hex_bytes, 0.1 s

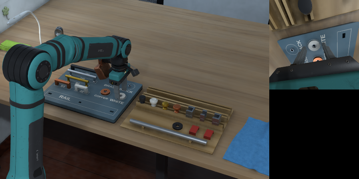R -78 1134 1574, 0 100 0, -43 0 -90, 54. Camera 1935, -1 58 81, 100 2 0

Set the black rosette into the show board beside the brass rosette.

8F083D7A680080080082A
